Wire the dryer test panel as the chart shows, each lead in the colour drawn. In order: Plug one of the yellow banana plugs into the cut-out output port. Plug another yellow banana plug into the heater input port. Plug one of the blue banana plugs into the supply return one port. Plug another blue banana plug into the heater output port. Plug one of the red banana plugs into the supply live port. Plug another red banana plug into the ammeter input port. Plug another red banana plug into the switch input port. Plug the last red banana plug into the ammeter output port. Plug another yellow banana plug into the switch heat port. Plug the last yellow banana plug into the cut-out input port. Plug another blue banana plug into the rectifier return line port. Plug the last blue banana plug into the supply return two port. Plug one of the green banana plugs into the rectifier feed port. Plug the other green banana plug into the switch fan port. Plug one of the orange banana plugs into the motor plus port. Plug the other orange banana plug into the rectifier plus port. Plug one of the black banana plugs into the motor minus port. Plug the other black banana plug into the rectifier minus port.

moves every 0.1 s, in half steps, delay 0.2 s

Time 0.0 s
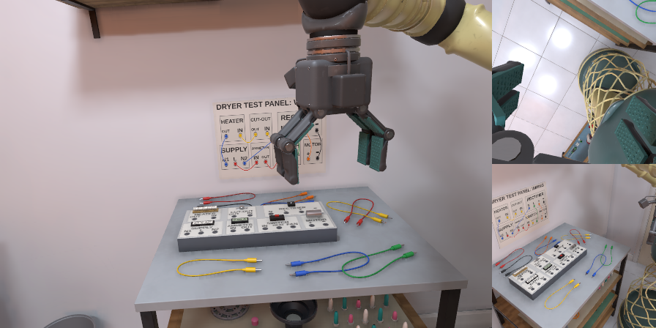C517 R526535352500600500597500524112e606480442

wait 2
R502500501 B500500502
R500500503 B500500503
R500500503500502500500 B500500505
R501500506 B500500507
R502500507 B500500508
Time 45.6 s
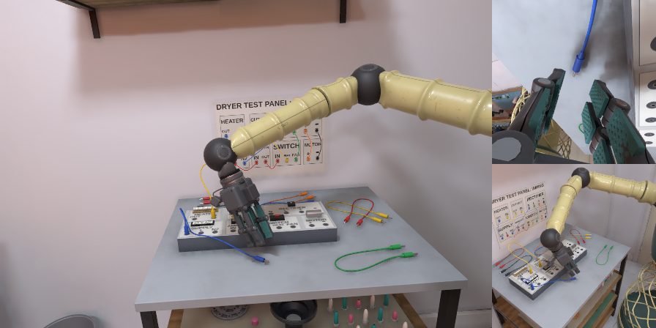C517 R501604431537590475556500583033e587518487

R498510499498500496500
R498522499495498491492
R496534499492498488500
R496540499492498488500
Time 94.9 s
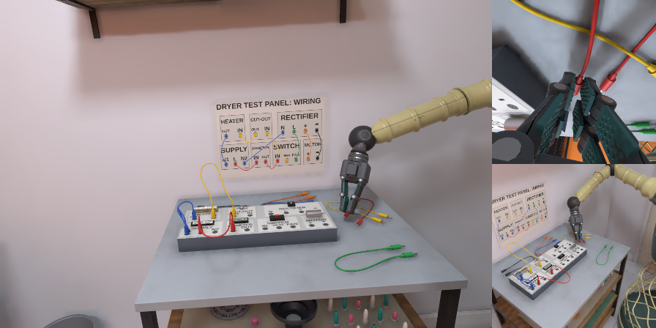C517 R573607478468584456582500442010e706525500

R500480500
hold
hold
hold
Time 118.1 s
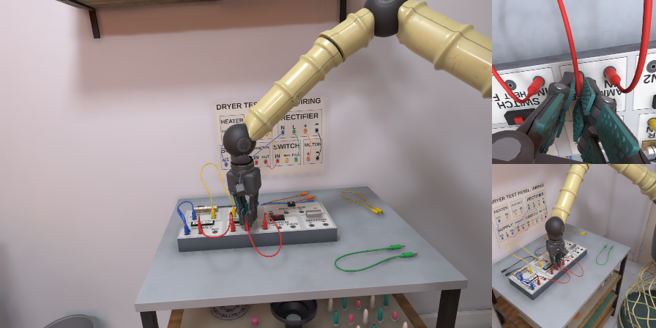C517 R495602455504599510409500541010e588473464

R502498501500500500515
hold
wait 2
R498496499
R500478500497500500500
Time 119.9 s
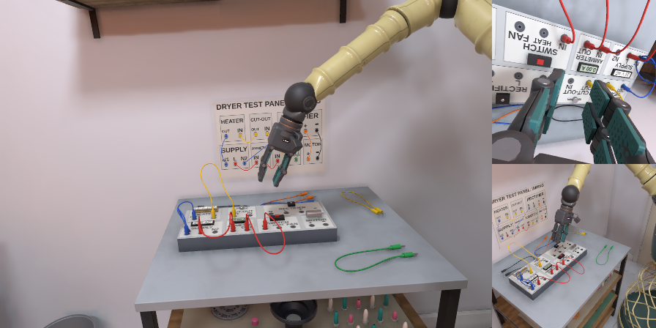C517 R515575466453588505412454490034e647463483

R557496515527454537500
R559496517529454537500
R560498518532454534500
R560502521532454531500
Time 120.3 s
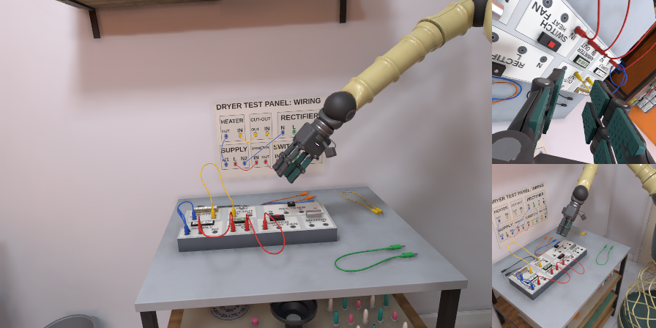C517 R527574469429571500438438452034e674475491

R560504518533452529500
R559506517535452526500
R557506518537452525500
R557508518536452522500
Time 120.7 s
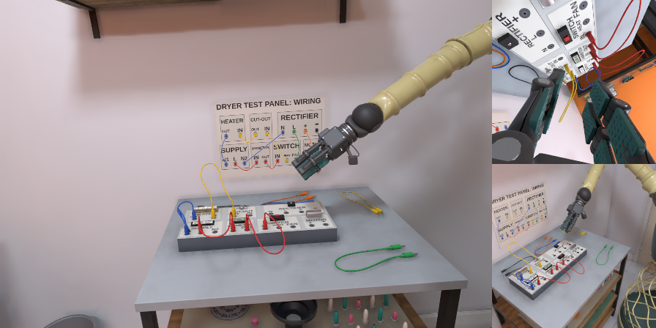C517 R541574473417554487476444421034e694483490

R557510518536450519500
R556510520536450516500
R555510521537450512500
R556512523538448510500
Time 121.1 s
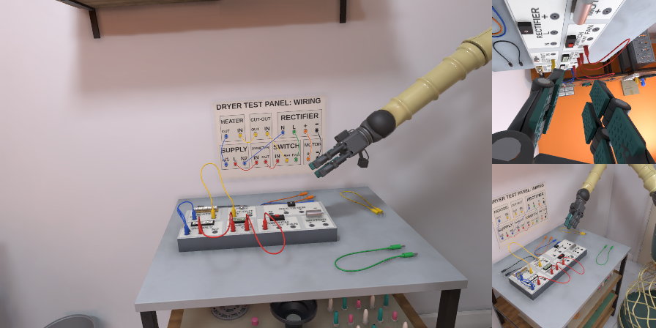C517 R554576477416545470516467407034e699479486

R556514523536446509500e489482494
R554516523536446506500
R549516525536444503500
R548516523533444501500
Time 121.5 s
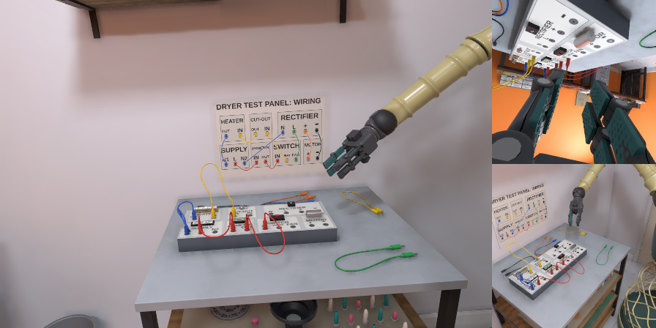C517 R567579481428549452553496416034e699475484

R548516523531444497500
R549516525531442494500
R549518525531440494500
R547522525528440491500e440476498
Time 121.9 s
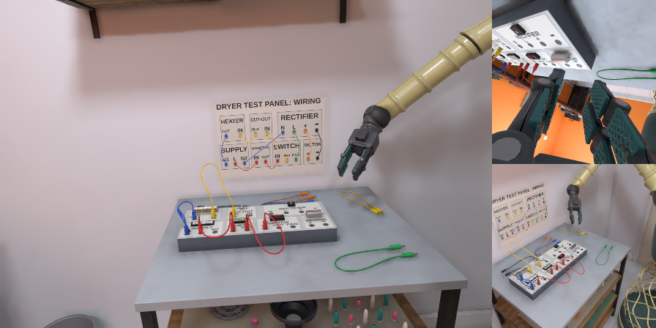C517 R578583486450562439583514446034e690469483

R545522527526440487500e432476499
R547522528524440483500e421472495
R545526527522442479500e414474495
R538546523518450481500
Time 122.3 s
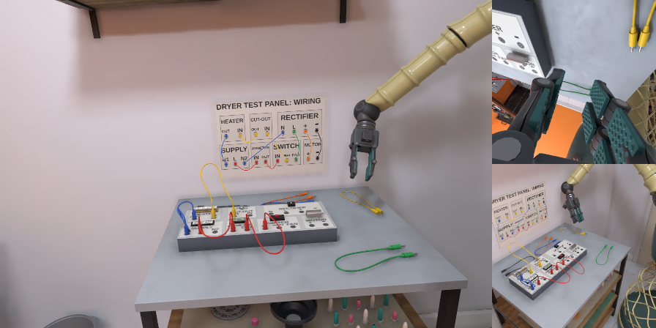C517 R590588492483576438598515491034e678465483

R530564520514460483500
R517566511509476489500
R502552501
R497528497
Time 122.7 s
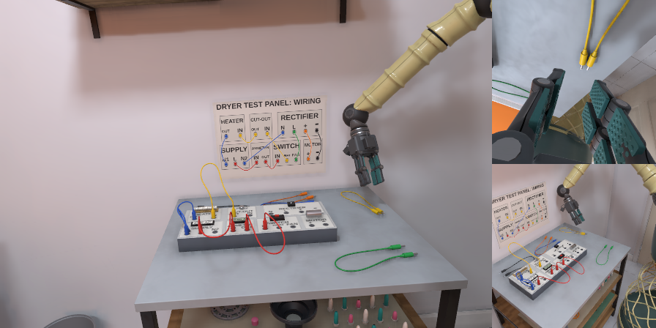C517 R599599496513583446597501525034e663465485

R497508497
hold
hold
hold
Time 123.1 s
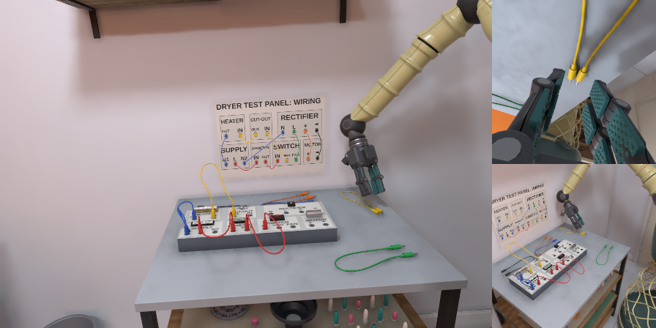C517 R599604496514584447596501527034e660467486

hold
R496512499500496500490
R491524498500492500478
R488534498500492500500e476522514
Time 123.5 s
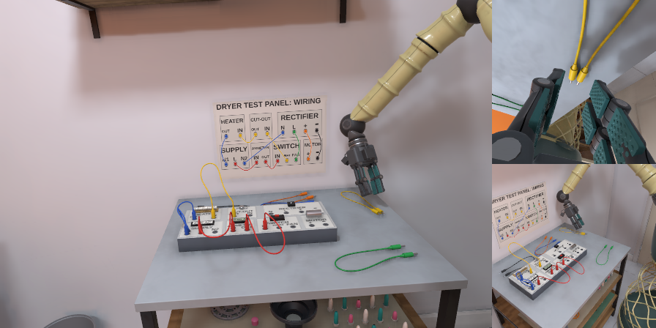C517 R598605496515584447596501528031e659467486

R490536497500492500500e476524517
R493530497e481520513
R497524497e488514508
R501520498e495512506
